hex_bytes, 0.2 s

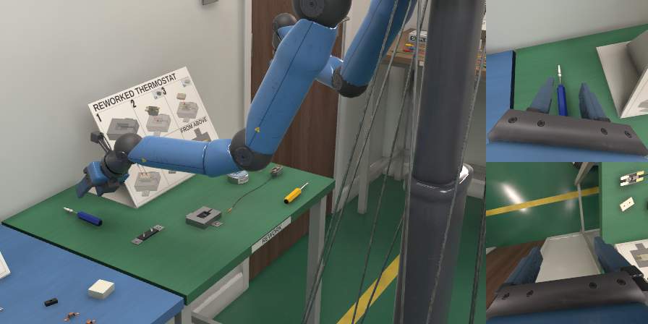R 128 746 2178, 0 100 0, -55 0 -84, 94. L -386 837 1700, -56 71 43, 75 21 62, 46. Base. Camera 916, 0 41 91, 100 -1 0

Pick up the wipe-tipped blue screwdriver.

8008008008008008000007B574C88882B8B057781E800800800
